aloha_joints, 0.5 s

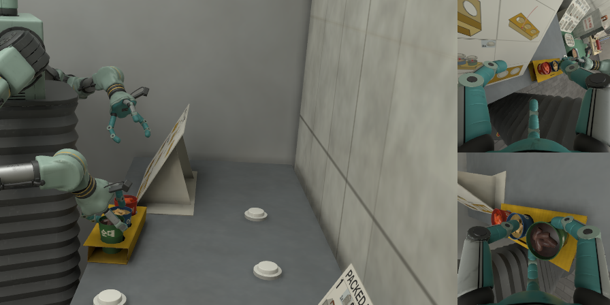R joints -52 34 32 134 -124 64 -60, 238 -339 104, 56 41 -72, -56 -44 -70, 63, tips 0 -35 145, 37 19 146, -37 19 146. L joints 38 44 -51 129 -124 66 -41, 385 22 229, 13 -81 -57, -4 -58 81, 98, tips 0 57 147, 49 -28 147, -49 -28 147. Torso joints 469. Base. Camera -73 -1619 683, 42 86 -29, 91 -42 6
[0.669, 0.761, -0.892, 2.259, -2.168, 1.146, -0.707, 0.69, 0.000, 0.057, 0.147, 0.049, -0.028, 0.147, -0.049, -0.028, 0.147, -0.905, 0.593, 0.564, 2.338, -2.172, 1.108, -1.040, 0.44, 0.000, -0.035, 0.145, 0.037, 0.019, 0.146, -0.037, 0.019, 0.146, 0.469, 0.000, 0.000, 0.000]

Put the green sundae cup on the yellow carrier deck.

[0.669, 0.761, -0.892, 2.259, -2.167, 1.146, -0.707, 0.69, 0.000, 0.057, 0.147, 0.050, -0.029, 0.147, -0.049, -0.028, 0.147, -0.897, 0.586, 0.541, 2.314, -2.174, 1.093, -1.057, 0.34, 0.000, -0.037, 0.146, 0.031, 0.018, 0.145, -0.031, 0.017, 0.146, 0.469, 0.000, 0.000, 0.000]
